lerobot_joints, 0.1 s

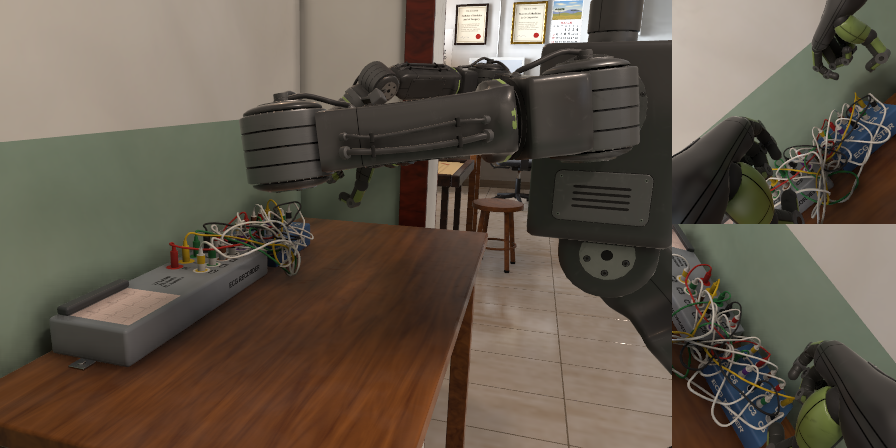R joints 99 49 -95 108 68 -51 35, 544 -134 173, 18 3 -98, 83 54 17, 33, tips 15 14 109, 15 80 110, 7 43 74, -10 40 66, -21 39 60. L joints 82 30 -93 141 12 -103 94, 426 39 165, 52 -6 -85, -84 11 -53, 22, tips 17 -21 106, 17 -73 107, 6 -43 75, -10 -40 66, -21 -39 60. Torso joints 336. Base. Camera 33 881 333, 40 -89 -23, -91 -41 1
{"right_j1.pos": 99.5, "right_j2.pos": 49.3, "right_j3.pos": -95.4, "right_j4.pos": 108.2, "right_j5.pos": 68.0, "right_j6.pos": -50.8, "right_j7.pos": 34.9, "right_grip.pos": 35, "right_thumb_x.pos": 15.3, "right_thumb_y.pos": 13.5, "right_thumb_z.pos": 109.2, "right_index_x.pos": 15.2, "right_index_y.pos": 80.4, "right_index_z.pos": 110.3, "right_middle_x.pos": 6.6, "right_middle_y.pos": 43.0, "right_middle_z.pos": 73.9, "right_ring_x.pos": -9.8, "right_ring_y.pos": 40.2, "right_ring_z.pos": 65.8, "right_little_x.pos": -21.3, "right_little_y.pos": 38.9, "right_little_z.pos": 59.7, "left_j1.pos": 82.4, "left_j2.pos": 29.6, "left_j3.pos": -92.7, "left_j4.pos": 140.7, "left_j5.pos": 12.3, "left_j6.pos": -103.4, "left_j7.pos": 93.9, "left_grip.pos": 23, "left_thumb_x.pos": 16.6, "left_thumb_y.pos": -21.2, "left_thumb_z.pos": 106.3, "left_index_x.pos": 16.7, "left_index_y.pos": -72.6, "left_index_z.pos": 107.3, "left_middle_x.pos": 6.1, "left_middle_y.pos": -43.1, "left_middle_z.pos": 74.5, "left_ring_x.pos": -9.9, "left_ring_y.pos": -40.1, "left_ring_z.pos": 66.1, "left_little_x.pos": -21.3, "left_little_y.pos": -39.3, "left_little_z.pos": 59.7, "t1.pos": 336.0, "forward.pos": 0.0, "left.pos": 0.0, "turn_left.pos": 0.0}

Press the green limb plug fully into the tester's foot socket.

{"right_j1.pos": 99.2, "right_j2.pos": 56.6, "right_j3.pos": -94.3, "right_j4.pos": 113.3, "right_j5.pos": 65.2, "right_j6.pos": -52.2, "right_j7.pos": 40.8, "right_grip.pos": 35, "right_thumb_x.pos": 15.4, "right_thumb_y.pos": 13.0, "right_thumb_z.pos": 109.1, "right_index_x.pos": 15.1, "right_index_y.pos": 80.6, "right_index_z.pos": 110.4, "right_middle_x.pos": 6.6, "right_middle_y.pos": 43.0, "right_middle_z.pos": 74.0, "right_ring_x.pos": -9.9, "right_ring_y.pos": 40.2, "right_ring_z.pos": 66.0, "right_little_x.pos": -21.0, "right_little_y.pos": 39.0, "right_little_z.pos": 59.2, "left_j1.pos": 84.3, "left_j2.pos": 40.4, "left_j3.pos": -88.4, "left_j4.pos": 141.2, "left_j5.pos": 21.6, "left_j6.pos": -93.9, "left_j7.pos": 89.1, "left_grip.pos": 23, "left_thumb_x.pos": 17.0, "left_thumb_y.pos": -21.3, "left_thumb_z.pos": 106.8, "left_index_x.pos": 16.7, "left_index_y.pos": -72.6, "left_index_z.pos": 107.3, "left_middle_x.pos": 6.1, "left_middle_y.pos": -43.1, "left_middle_z.pos": 74.6, "left_ring_x.pos": -10.2, "left_ring_y.pos": -40.4, "left_ring_z.pos": 65.3, "left_little_x.pos": -20.7, "left_little_y.pos": -39.3, "left_little_z.pos": 59.2, "t1.pos": 335.4, "forward.pos": 0.0, "left.pos": -0.1, "turn_left.pos": 0.0}
